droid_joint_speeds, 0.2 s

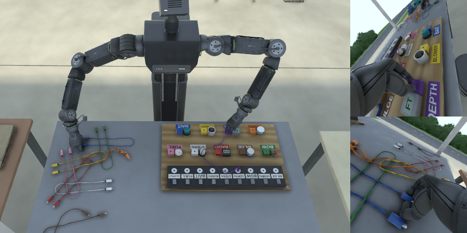R joints -27 58 7 84 95 -38 -25, 367 -479 -2, -5 29 -96, 100 1 -5, 12, tips 14 21 91, 14 56 92, 5 36 63, -8 33 55, -17 33 50. L joints 35 93 -88 119 113 -11 -58, 299 322 53, -1 -6 -100, -65 76 -4, 2, tips 12 -28 104, 16 -47 106, 5 -38 52, -8 -36 47, -18 -35 43. Torso joints 812. Base. Camera 1263 -52 1436, -61 4 -79, 4 100 3

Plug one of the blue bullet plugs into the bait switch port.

[0.01, 0.00, -0.01, -0.01, 0.00, 0.00, 0.00, 0.82, 0.000, 0.000, 0.000, 0.000, 0.005, -0.003, 0.000, 0.000, 0.000, 0.000, 0.000, 0.000, 0.000, 0.000, 0.000, 0.00, -0.01, 0.01, -0.01, 0.00, -0.01, 0.01, 1.00, -0.003, 0.016, 0.007, -0.004, -0.012, 0.006, 0.000, 0.000, 0.000, 0.000, 0.000, 0.000, 0.000, 0.000, 0.000, 0.002, 0.000, 0.000, 0.00]
